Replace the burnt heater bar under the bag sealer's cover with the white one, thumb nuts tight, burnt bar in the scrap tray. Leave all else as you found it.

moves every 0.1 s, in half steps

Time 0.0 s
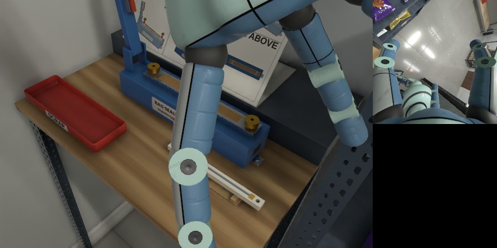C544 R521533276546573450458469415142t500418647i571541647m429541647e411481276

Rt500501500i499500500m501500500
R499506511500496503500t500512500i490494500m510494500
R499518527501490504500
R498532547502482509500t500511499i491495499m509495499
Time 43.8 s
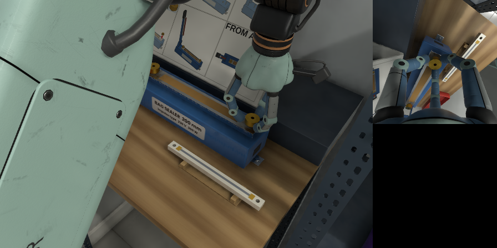C544 R536604366500600500430500429029t500478647i520511647m481512647e491506299

Rm498500500
hold
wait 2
R500500500500526500500
R500500500500558500500
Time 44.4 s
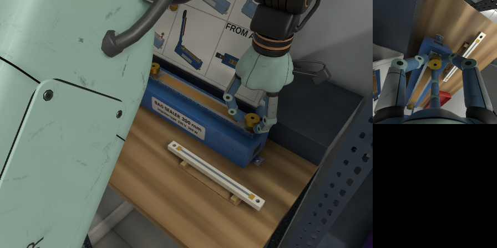C544 R535604366500600500425500434032t500476647i521512647m480512647e491506299

R500500500500586500500
R500500500500604500500
R500500500500612500500
R500500500499612498500
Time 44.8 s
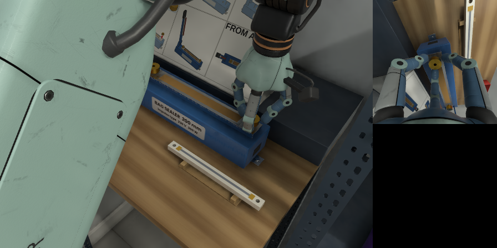C544 R536604366500600500400500501032t500476647i521512647m480512647e491506299

R500500500499614498500
R500500500502614499500
R500500500502612499500
R500500500500614500500
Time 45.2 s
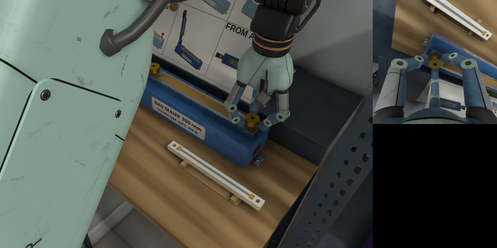C544 R536604365500600501435500576032t500476647i521512647m480512647e491506299

R500500500500614500500
R500500500500614500500
R500500500500612500500
R500500500500612500500
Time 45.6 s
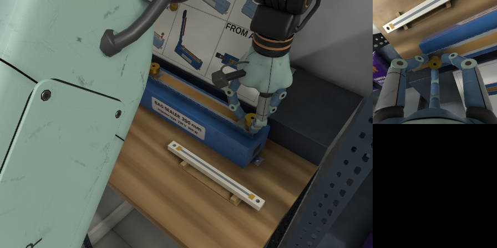C544 R536604366500600500515500599032t500476647i521512647m480512647e491506299

R500500500500614500500
R500500500500614500500
R500500500500612500500
R500500500499614498500
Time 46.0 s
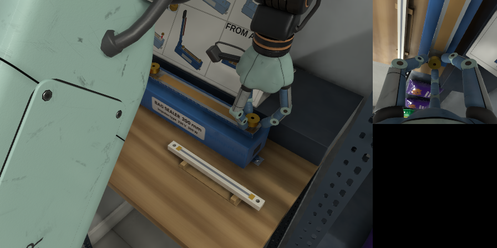C544 R535604366500600500584500553032t500476647i521512647m480512647e491506299

R500500500499614498500
R500500500500614500500
R500500500502614499500
R500500500502614499500
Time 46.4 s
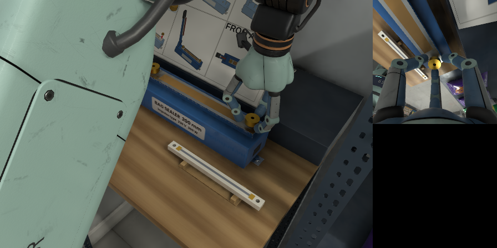C544 R536604366500600500596500470032t500476647i521512647m480512647e491506299

R500500500500612500500
R500500500500610500500
R500500500499594498500
R500500500499570498500t500506500i495498500m504497500
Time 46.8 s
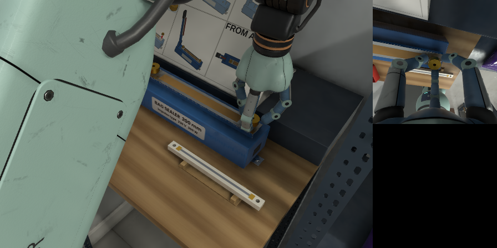C544 R536604365500600500546500411032t500476647i521512647m480512647e491506299

R500500500500538500500
R500500500500512500500t500506500i495498500m504497500
Rt500501500i495497500m501500500
Rt500504498i496498498m504498498
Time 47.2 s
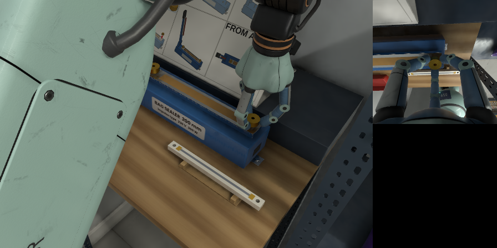C544 R536604366500600500530500405024t500480648i517510648m482511647e491506299

R500500500t500508496i491495495m509495495
Rt500510496i490494494m511493495
Rt500509496
R500500500500496500500
